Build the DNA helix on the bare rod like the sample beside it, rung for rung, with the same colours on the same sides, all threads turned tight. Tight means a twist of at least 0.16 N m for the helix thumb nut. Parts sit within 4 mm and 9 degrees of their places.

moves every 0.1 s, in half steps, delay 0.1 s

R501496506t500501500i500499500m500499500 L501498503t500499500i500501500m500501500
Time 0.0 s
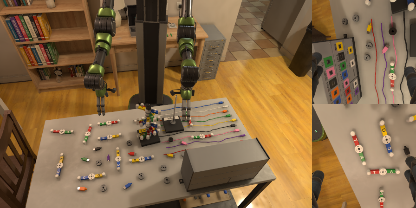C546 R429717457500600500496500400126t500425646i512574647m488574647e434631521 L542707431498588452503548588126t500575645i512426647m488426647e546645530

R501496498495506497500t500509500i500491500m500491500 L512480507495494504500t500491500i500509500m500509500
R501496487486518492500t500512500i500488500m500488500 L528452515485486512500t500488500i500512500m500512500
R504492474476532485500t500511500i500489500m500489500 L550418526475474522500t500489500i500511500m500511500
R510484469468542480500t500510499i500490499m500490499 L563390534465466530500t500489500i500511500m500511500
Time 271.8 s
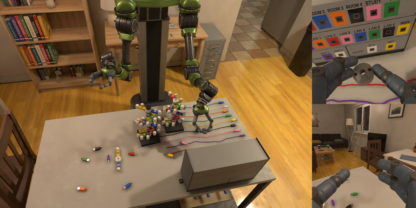C546 R423686463459502409410487541044t500469645i512530646m488530647e445751571 L573727428515550415402522495024t500521645i512483645m488476647e570731554

L493384587500494500500i500501500m500509498
L479386588500494500500t500496499i500499501m500508498
L463390587500494500500t500497499i500498501m500507498
L448396588500492500500t500498500i500497501
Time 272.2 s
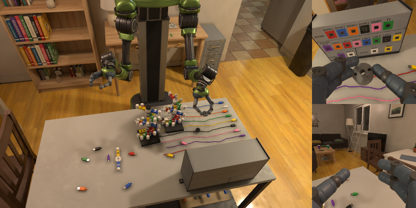C546 R423686463459502409410487541044t500469645i512530646m488530647e445751571 L571708443519550415403522491025t500521645i512483645m488476647e569733556

L432408588500492500500t500499500i500497501m500506499
L420422589500492500500
L405442590500492500500i500498500m500505499
L397462592500492500500
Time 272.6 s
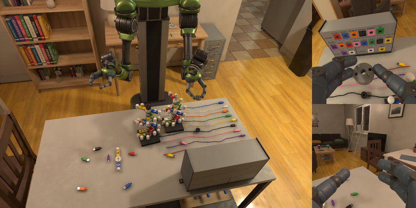C546 R423686463459502409410487541044t500469645i512530646m488530647e445751571 L558694458523550416403522486027t500523646i512480646m488477647e562733556

L392484591500492500500t500498500m500504499
L395502588500492500500m500505498
L407510575t500496499i500501500m500506498
L428514557500496500500
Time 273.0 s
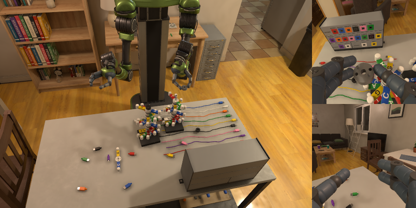C546 R423686463459502409410487541044t500469645i512530646m488530647e445751571 L540693473527550417404522482028t500523646i512480646m488478647e550737562

L457508535m500505499
hold
hold
hold
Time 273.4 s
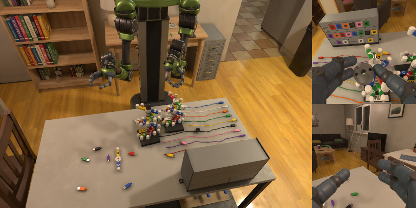C546 R423686463459502409410487541044t500469645i512530646m488530647e445751571 L534694477528550418404522481027t500523646i512481646m488477647e547739565

L499502476t500497499i500499500m500505499
L495502450500502500500
L492504432
L492504432500504500500
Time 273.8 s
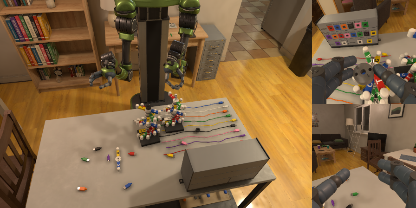C546 R423686463459502409410487541044t500469645i512530646m488530647e445751571 L534694470527550418404522482027t500523645i512480646m488477647e547737562

L495504447t500495499i500501500m500507498
L498500466i500502499
L499504486t500494498
L500506496t500495499i500501500
